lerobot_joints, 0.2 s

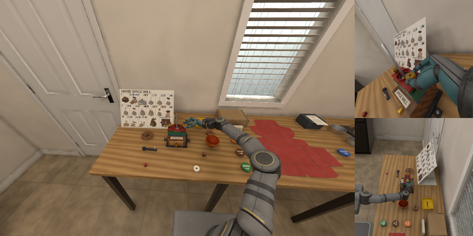R joints 41 75 68 68 14 52 -18, 592 151 143, -38 86 -34, 91 41 0, 7, tips 13 26 104, 13 56 105, 5 36 57. Torso joints 539. Base. Camera 26 164 662, 78 5 -63, 6 -100 0
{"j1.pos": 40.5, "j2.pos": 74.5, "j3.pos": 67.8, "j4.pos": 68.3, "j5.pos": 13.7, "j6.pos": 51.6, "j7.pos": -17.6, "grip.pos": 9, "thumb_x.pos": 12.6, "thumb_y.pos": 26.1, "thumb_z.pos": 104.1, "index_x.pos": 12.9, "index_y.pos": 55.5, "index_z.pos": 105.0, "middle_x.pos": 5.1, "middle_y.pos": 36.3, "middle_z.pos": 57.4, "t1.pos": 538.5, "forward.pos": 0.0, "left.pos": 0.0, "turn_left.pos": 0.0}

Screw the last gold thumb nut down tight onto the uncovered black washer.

{"j1.pos": 47.9, "j2.pos": 72.4, "j3.pos": 70.7, "j4.pos": 82.0, "j5.pos": 15.1, "j6.pos": 36.1, "j7.pos": -17.1, "grip.pos": 0, "thumb_x.pos": 18.1, "thumb_y.pos": 64.7, "thumb_z.pos": 81.1, "index_x.pos": 21.3, "index_y.pos": 15.4, "index_z.pos": 80.1, "middle_x.pos": 5.0, "middle_y.pos": 36.2, "middle_z.pos": 56.4, "t1.pos": 538.4, "forward.pos": 0.2, "left.pos": 0.1, "turn_left.pos": 0.0}
